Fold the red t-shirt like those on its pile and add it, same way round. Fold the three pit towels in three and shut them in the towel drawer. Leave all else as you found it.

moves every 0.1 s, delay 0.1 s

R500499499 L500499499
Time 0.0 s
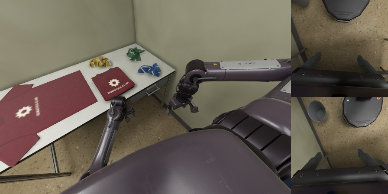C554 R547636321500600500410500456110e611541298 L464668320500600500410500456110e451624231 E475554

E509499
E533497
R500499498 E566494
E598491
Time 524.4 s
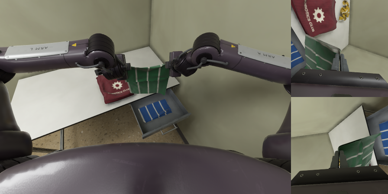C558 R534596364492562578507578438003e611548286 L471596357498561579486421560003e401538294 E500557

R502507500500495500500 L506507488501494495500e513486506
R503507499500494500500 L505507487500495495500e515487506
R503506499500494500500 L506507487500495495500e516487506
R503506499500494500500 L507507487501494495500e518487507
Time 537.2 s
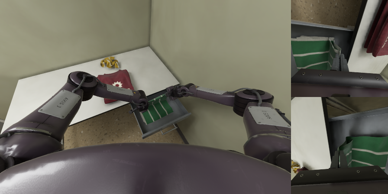C558 R547687371477585547537552423003e598581289 L490687343490587548456453576003e439576304 E500557

R506511484496500498500 L506511484496500498500
R505510485497500498500 L506512484496500498500
R506511484496500498500 L506511484496501498500e506505498
R506510485496500498500 L506511484496501498500
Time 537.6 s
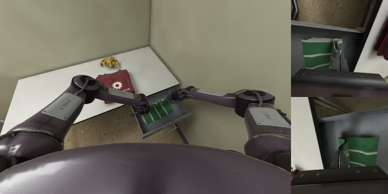C558 R550693364480588542539547420003e599581289 L493693337493590543455459579003e441579303 E500557

R506511485496500498500 L506511485497501498500
R506513484496500498500 L505512485496501498500
R505513486496500498500 L505513486496500498500
R505513487496500498500 L505514487496500498500
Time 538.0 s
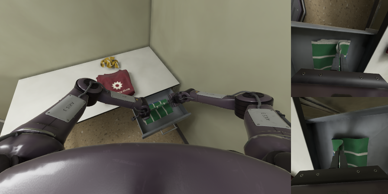C558 R553699358483591536540540418003e598583288 L496698331496593538455465582003e442583302 E500557

R505513487496500498500 L505514487496501498500
R506514486495500498500 L505514487496501498500
R505514486495500498500 L505514487496501498500
R505514487496500497500 L505514486496501498500
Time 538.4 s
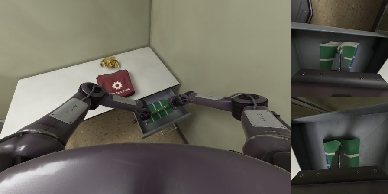C558 R556705353485594530541533415003e596586288 L498705325499595532455471584003e444587299 E500557

R505514487496500497500 L504513487496500498500e500514492
R505513487495500498500 L504514487496500498500
R505513487495500498500 L504514487496501497500
R504512488496500498500 L505513488496501497500
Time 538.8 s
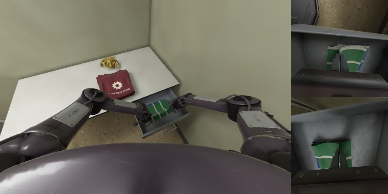C558 R559712348488597523542526413003e593589288 L501712320502597526455478586003e444592296 E500557

R503507492498500498500 L503507492
hold
hold
R499499499
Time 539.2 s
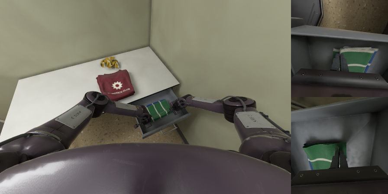C558 R560715345490597521542523412003e592590288 L502714317504597523455481587003e445594295 E500557

hold
L499500499
R500499498500500500510 L499501498500500500510
R500498497 L499500498
R500497497500500500519 L500498498500500500519
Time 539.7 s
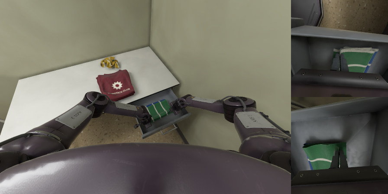C558 R560715345490597520542523412004e593590288 L502715317504597523455481587003e445594295 E500557

L500497498
R500497499500500500506 L500497498501500500517
R500496498 L499497498
R501495497 L500496497500500500500
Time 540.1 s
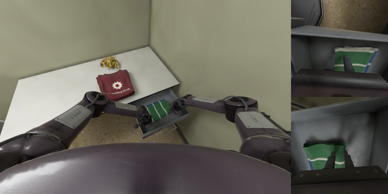C558 R560714344490597520542523412024e594589288 L503714316504597524455481587024e444593295 E500557

R501495494 L501496495
R502496492 L502496493
R503495491 L503495491
R504494490 L503494490
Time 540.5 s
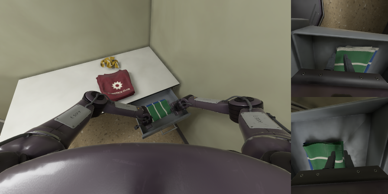C558 R561712342490597520542523412024e597587286 L504712314504597523455481587024e444593296 E500557

R503492491 L503492491
R503488492e508491500 L503489493
R501482496501500501500 L501483495501500501500
R499476499502500501503 L499476499502500501503e497489507
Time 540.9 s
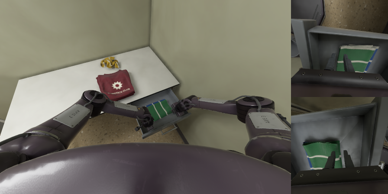C558 R563707339490597521542524412024e602583285 L505707311503597524455480587024e443592297 E500557

R497468504504500502500 L497468504505499502500e496485509
R495462508507500503500 L495463508507499503504e496484509
R494458512508500504500 L493459512508499504500e496483509
R492455514508500504500 L493455514508499504500e497482509
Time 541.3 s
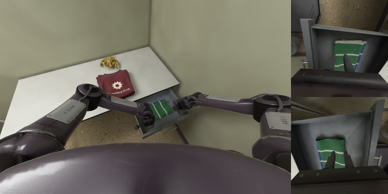C558 R561693341486595528541531415027e609577282 L504694314500595531455472585027e441586300 E500557

R492454515509500504500 L492455514509498505500e499483508
R492455514510500505500 L491455515510498505500e502485506
R492455514510500505500 L492455515510498505500e506483507
R492455514510500505500 L493455514510498505500e515472510
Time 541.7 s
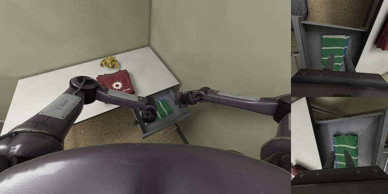C558 R558671349479588543538548421027e618567275 L500671321492589546455456578028e440577304 E500557

R491456515511500505500 L493457514510499505500e521462511
R493462513510500504500 L492462513510499505500e522463508
R495477508506500503500 L494477508506498504500e516478504
L497492502502499502500
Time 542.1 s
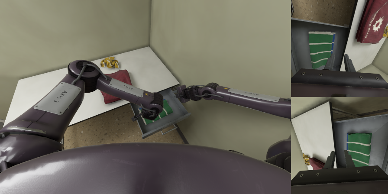C558 R555656355474580554535560428027e621563270 L497656327486581556457443571028e447563308 E500557

hold
L499500499
hold
hold
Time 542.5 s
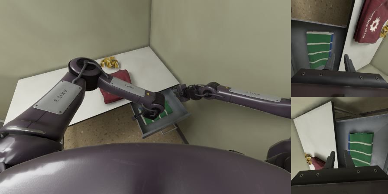C558 R555655355474580554534560428027e621563270 L497656327485581557458443570028e448562308 E500557

hold
L500500497
hold
hold
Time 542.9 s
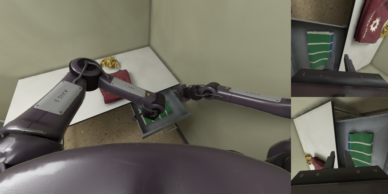C558 R555656355474580554534560428027e621563270 L498656327485581557458443570028e448563308 E500557

R499499498
hold
R500498500499501499500 L492492502502501501500e499487502
R501495502496504499500 L479480507505504502500e496465503
R501492504494506498500 L471472510507506503500e497450503
R500492503493507498500 L468470510508506504500e500445498
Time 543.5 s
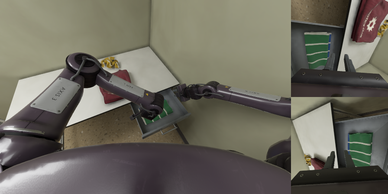C558 R555654355477582552532557424027e620563272 L492650329486578561462438569028e447549309 E500557

R500491504493508498503 L467470510508506504500e498451495
R502492503493507498500 L468470511508506504500e485465495
R502492503493507498500 L469470511508506504500e477474495
R501492504493507498500 L468470510508506504500e473475493
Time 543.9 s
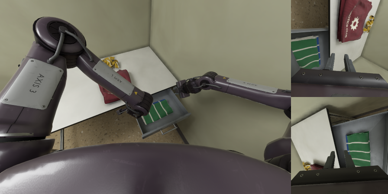C558 R556651357484588545525548416030e617561278 L478637334488569572472428564028e442532306 E500557

R500493503493507498500 L468470510508506504500e472474490
R501492503493507498500 L469470510508506504500e467475487
R502492503493507498500 L470470510508506504500e451484484
R501492503493507498500 L469470510508506504500e433492477
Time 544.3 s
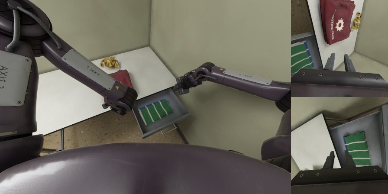C558 R557649359490592538517539409030e614560282 L466626338491560579482421558028e432523302 E500557

R500492503494506498503 L472474508507506504500e437494472
R499494502496504499500 L480481505505504503500e456493474
R501496500497503499500 L487487503504503502500e473492479
R502497500497503499500 L491488502503503502500e472495477
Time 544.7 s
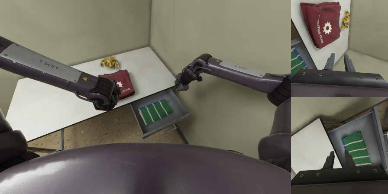C558 R559646361496595530509530405030e610558288 L455614343494551586491414551028e406519289 E500557

R502497500497503500500 L492488502502503501500e458509470
R501497500497503500500 L491489502503503501500e445529461
R499496501498502499500 L488488503504503501500e445541454
R498495500498502499500 L487487503503503501500e457541455
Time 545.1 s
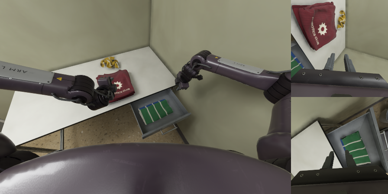C558 R559645361497597525505525403033e606558290 L450610344496547588495412547028e383530271 E500557

R500495500497503499500 L488487503503503502500e471533461
R502497501497503499500 L490487503504503502500e481524468
R502498501498502500500 L491488504504503502500e489517476
R502498500499501500500 L495493502
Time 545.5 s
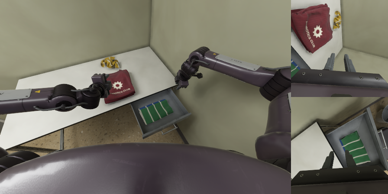C558 R559643362500598522502522402033e606557292 L446605346498544590498410544028e375540259 E500557

hold
hold
hold
hold
hold
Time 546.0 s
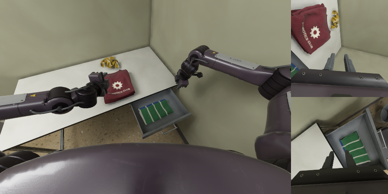C558 R559643363500598521501521402033e605557292 L444603347499542591499409542028e373543255 E500557

R501500499
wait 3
B502501501
B505503503
B511505507
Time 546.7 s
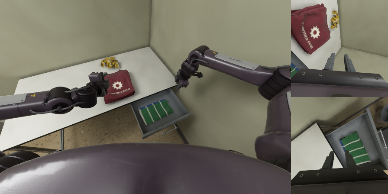C558 R559643363500598521501521402033e604557292 L444603347499542591499409542028e373543255 E500557

B516508511
B522511514
B527513517
B531515520
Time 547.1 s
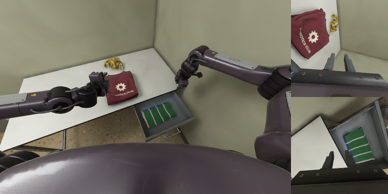C558 R559643363500598521501521402033e604557293 L444603347499542591499409542028e373542256 E500557

B534518523
B538520525
B542521528
B544522530
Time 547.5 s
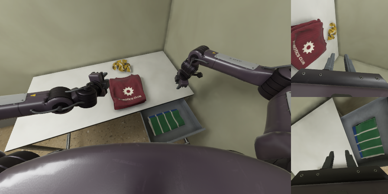C558 R559643363500598521501521402033e604557293 L444603347499542591499409542028e373543256 E500557

L499500500 B546524531
B548525531
B549525532
B549525533
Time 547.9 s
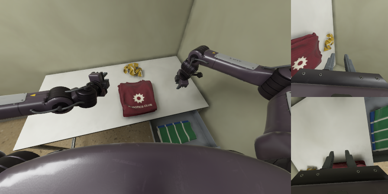C558 R559643363500598521501521402033e604557292 L444603347499542591499409542028e373543255 E500557

B549526532
B548525532
B546524531
B545523530
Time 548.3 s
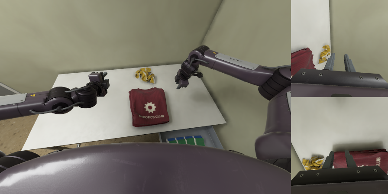C558 R559643362500598521501521402033e605557292 L444603346499542591499409542028e373543254 E500557

B543522528
B539520526
B535518523
B532516521
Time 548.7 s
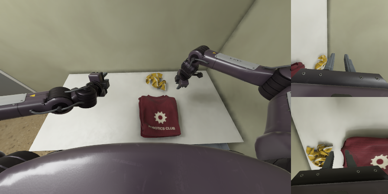C558 R559643362500598521501521402033e607557289 L444603346499542591499409542028e375543253 E500557

B528514518
B523512515
B518509512
B513506509
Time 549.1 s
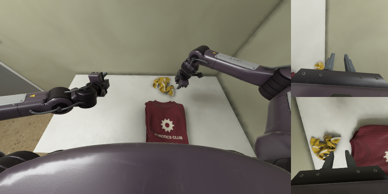C558 R559643362500598521501521402033e605557291 L444603346499542591499409542028e373543254 E500557

B507503505
hold
hold
hold
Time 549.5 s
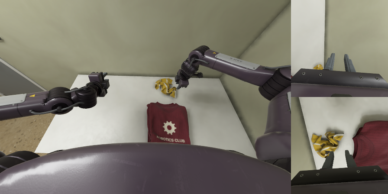C558 R559643362500598521501521402033e605557292 L444603346499542591499409542028e373543254 E500557

hold
hold
hold
hold
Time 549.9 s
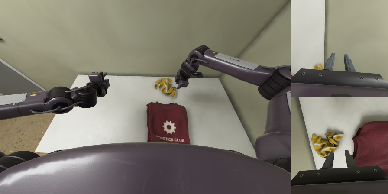C558 R559643363500598521501521402033e605557292 L444603347499542591499409542028e373543255 E500557

hold
hold
hold
B500501502
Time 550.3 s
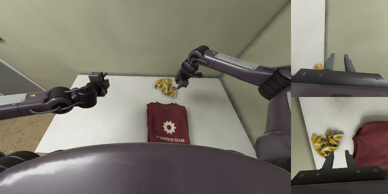C558 R559643363500598521501521402033e605557292 L444603347499542591499409542028e373543255 E500557

B503504514
B506509532
B509514547
B510517552
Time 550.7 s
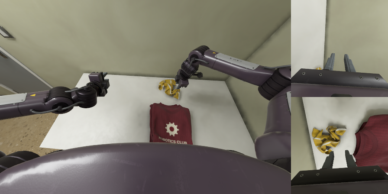C558 R558643363499598521501521402033e603557293 L443603347499542591500409542028e371543256 E500557

B509515548
B506511535
B503505516
hold
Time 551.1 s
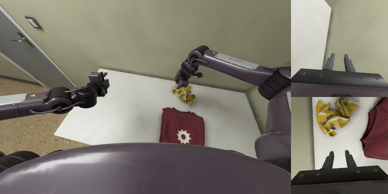C558 R560643362501598521502521402033e608557290 L445604346500542591499409542028e376543254 E500557

hold
hold
hold
hold
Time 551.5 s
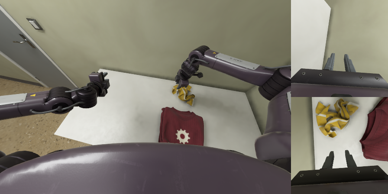C558 R559643363500598521501521402033e603557293 L444603347499542591500409542028e372543256 E500557

hold
hold
hold
hold
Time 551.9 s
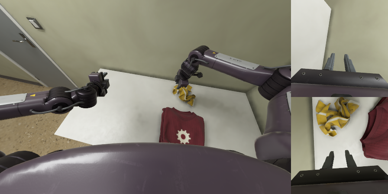C558 R559643362500598521501521402033e605557292 L444603347499542591499409542028e373543255 E500557

R502500502499507501500
R503500505498513502500
R503500506498515502500
R504500505498516501500
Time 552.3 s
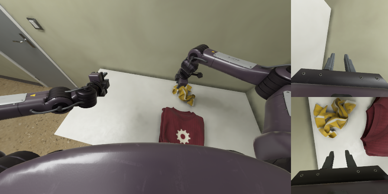C558 R560643365501598519485518403033e602558294 L444603347499542591499409542028e373543255 E500557

R503500505498515501500
R503499505499515502497
R504499505499515502497
R504500505498516502500
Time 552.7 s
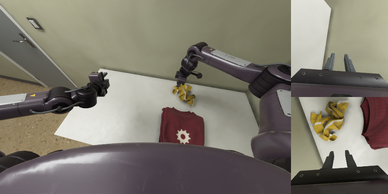C558 R562644368503599516463515409033e599559296 L444603347499542591499409542028e373543255 E500557

R503500505498516502500
R503500506498515502500
R504500506498515502500
R504500505498515501500
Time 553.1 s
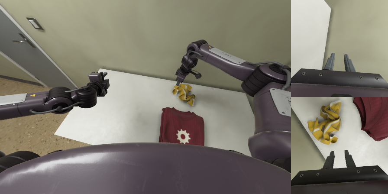C558 R563644371503599511441511420030e595560299 L444603347499542591499409542028e373543255 E500557

R503500505498515501500
R503499505499515502500
R503499505499515502500
R504500505498515502500
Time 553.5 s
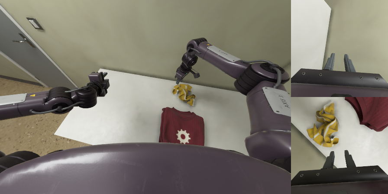C558 R564644373503600508424507436030e590561301 L444603347499542591499409542028e373543255 E500557

R503500505498515502500
R503500505498516502500
R503500505498516502500
R503500504498514501500
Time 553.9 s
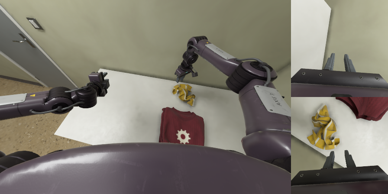C558 R566645377501600504410502456030e584561304 L444603347499542591499409542028e373543255 E500557

R502499501499508500500
hold
R501499498
R501499498
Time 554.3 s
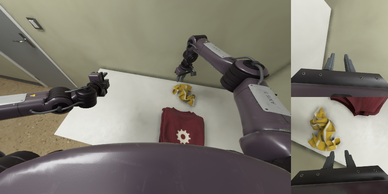C558 R566645377501600503407502462030e581561305 L444603346499542591499409542028e373543255 E500557

hold
hold
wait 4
R501501497 L500501498
R500506497e497505501 L500507498e501506503
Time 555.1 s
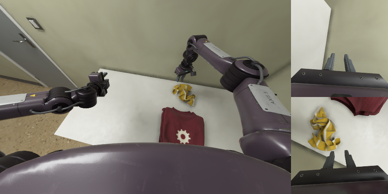C558 R566644378501600503408502462030e581561305 L444603346499542591499409542028e373543255 E500557

R500513497e497513501 L500514498e501514503
R500519498e496521501 L500520499e501520503
R501524498e494524502 L500525499e502521505
R501527498e494525502 L500527498e502522506
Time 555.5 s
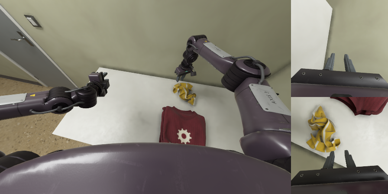C558 R566645377501600503408502462030e581561305 L444603347499542591499409542028e373542255 E500557

R500523498e495523501 L500524498e501521504
R500520498e495522501 L500521498e501520503
R500520498e495522501 L500520498e501520503
R500520497e495522501 L500520498e501520503
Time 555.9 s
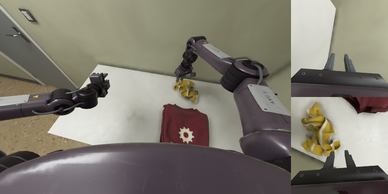C558 R566646377501600503408502462030e581561305 L444605346499542591499409542028e373543256 E500557

R500519498e496521501 L500520499e501519502
R501520498e496521501 L500520499e501520502
R501518498e496521501 L500519498e500520501
R501513498e497518501 L500513498e500519499
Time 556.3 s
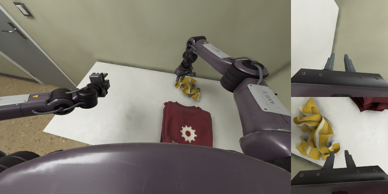C558 R566646377501600503408502462030e581562305 L444604347499542591499409542028e373544256 E500557

R500505498 L500506498e500510500
hold
hold
hold
